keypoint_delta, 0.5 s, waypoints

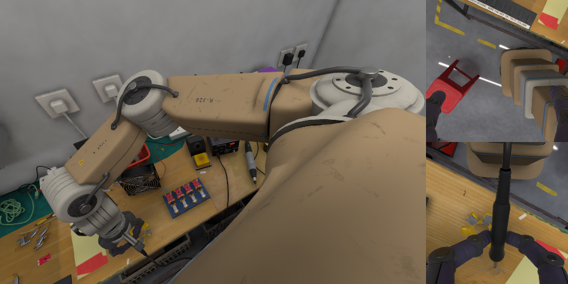R -233 612 142, -2 100 2, -56 0 -83, 12, tips 0 -13 145, 0 16 145. L -377 350 -159, 0 100 0, 57 0 82, 126, tips 0 75 146, 0 -74 147. Base. Head -55 50. Camera 688, 0 77 64, 100 0 0

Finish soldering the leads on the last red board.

R490511509494501490507501509t500530482i500455470 L500500500500500500500500500 B500500500 E502500
